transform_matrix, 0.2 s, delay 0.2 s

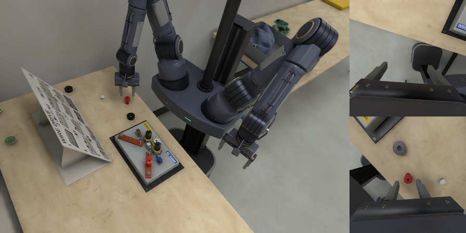R 274 -255 923, -1 0 -100, 73 -68 -1, 46. L 240 330 994, 0 0 -100, 0 -100 0, 110. Base. Camera 834 376 1791, -55 -33 -77, -65 75 15
right matrix: 0.678 0.735 -0.006 0.274 0.735 -0.678 0.004 -0.255 -0.001 -0.007 -1.000 0.923; gripper: 0.046
left matrix: 1.000 0.000 -0.002 0.240 0.000 -1.000 0.001 0.330 -0.002 -0.001 -1.000 0.994; gripper: 0.110
base: 0.000 0.000 0.000

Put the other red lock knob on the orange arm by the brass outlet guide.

right matrix: 0.667 0.745 -0.002 0.275 0.745 -0.667 0.000 -0.255 -0.001 -0.001 -1.000 0.899
